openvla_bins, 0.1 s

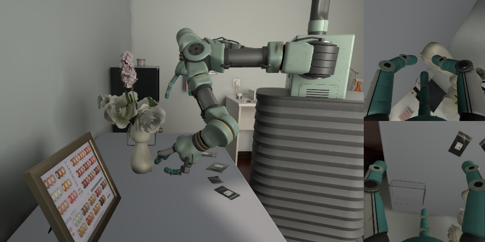R 15 -114 1151, -2 97 23, -31 21 -93, 142, tips 0 -82 147, 71 41 147, -71 41 147. L -58 135 849, -72 46 52, -67 -27 -69, 33, tips 0 25 147, 21 -12 146, -21 -12 146. Camera 379, 2 -97 -23

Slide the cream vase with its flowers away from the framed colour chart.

128 128 128 128 128 128 255 128 128 128 128 128 128 128 128 128 124 129 131 128 128 128 60 128 128 128 128 128 128 128 128 128
